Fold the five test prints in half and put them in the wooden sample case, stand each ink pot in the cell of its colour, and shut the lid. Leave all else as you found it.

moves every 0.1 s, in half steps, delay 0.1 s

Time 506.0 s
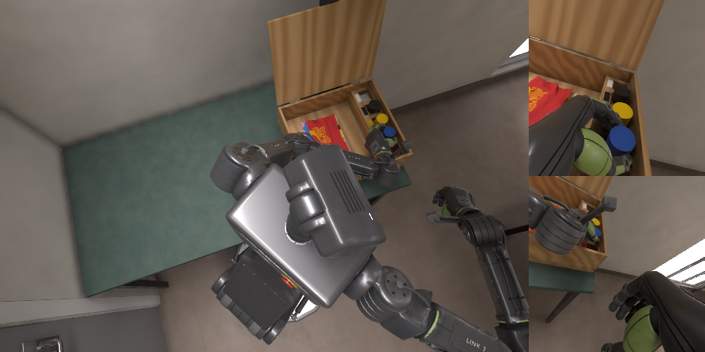C571 R630748310500600499521501598038t508506624i521562625m504557625r488558622l472559609e634700212 L608774386561558554567499425035t515478624i524429625m506428625r490458556l478458551e523750359

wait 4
Lt501486497i499506499m501506498r500499500
Lt500494499i500503500m500503500
Lt500501500i500499500m500499500r500501500
Lt500503500i500498500m499498500r500501500
Lt500504500i500496500m500496500
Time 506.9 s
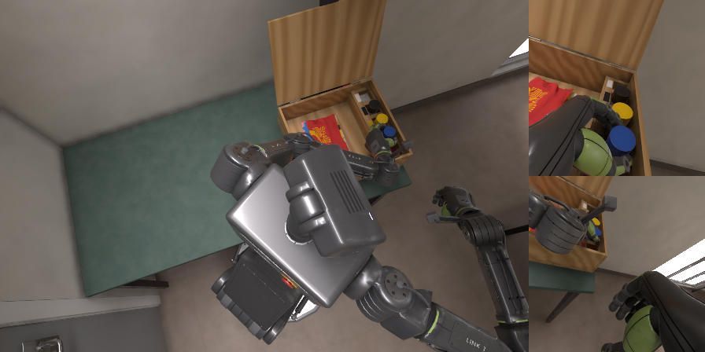C571 R630748310500600499521501598038t508506624i521562625m504557625r488558622l472559609e634700212 L608774386561558554567499425039t515480625i524427625m506427625r490458556l478458551e523750359

Lt500504500i500496500m500496500
Lr500500501l500500501
Lt500502500i500499500
hold
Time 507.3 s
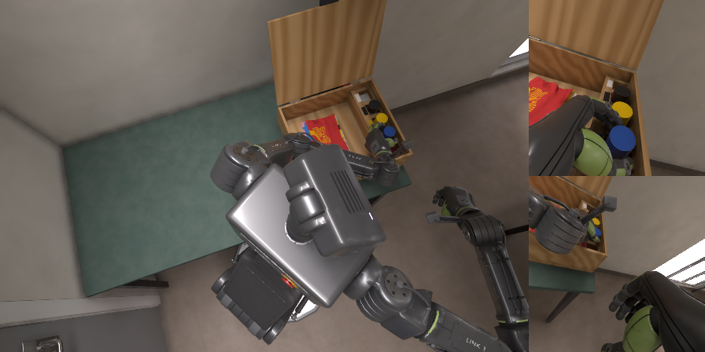C571 R630748310500600499521501598038t508506624i521562625m504557625r488558622l472559609e634700212 L608775386561558554567499425046t515484625i524424625m506423625r490458557l478458551e523750359

hold
Lr500501502l500500501
Li500499500r500501504l501503503
Ll501502503
Ll501503504
Lr500500502
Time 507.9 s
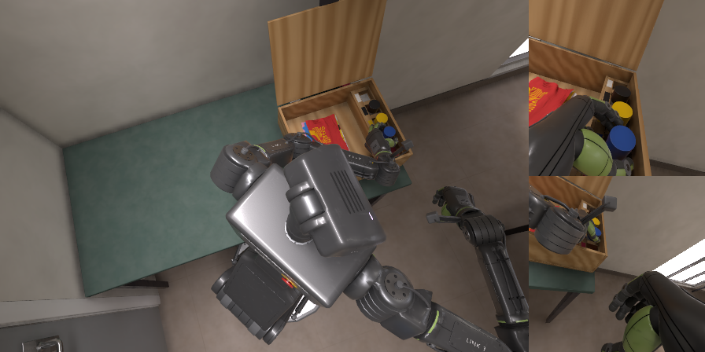C571 R630748310500600499521501598038t508506624i521562625m504557625r488558622l472559609e634700212 L608774386561558554567499425047t515484624i524423625m506423625r490459561l478460554e523750359

Lr500500502l501501502
Ll500500502
Lr500500502
L496492499
L496482499r500500502l500499501
L498472501498500501500e502500501
